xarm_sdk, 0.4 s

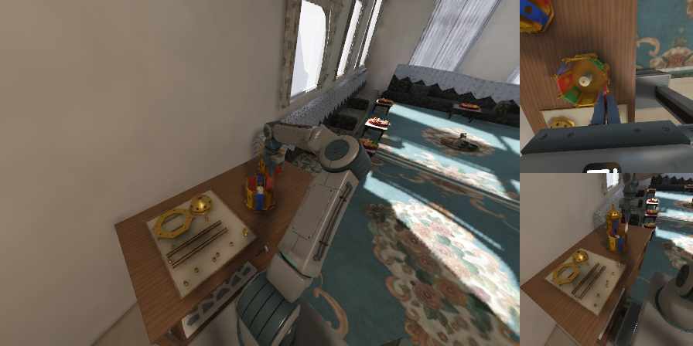R 438 -374 275, 0 1 -100, -100 0 0, 3. Base. Camera -13 120 795, 58 -54 -61, -68 -74 1
arm.set_servo_cartesian([438.2, -374.4, 274.7, 179.9, 0.3, -90.2])
arm.set_gripper_position(24)
base.move(0.0, 0.0, 0.0)

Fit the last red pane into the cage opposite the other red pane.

arm.set_servo_cartesian([438.3, -377.3, 268.8, 180.0, 0.1, -90.2])
arm.set_gripper_position(0)
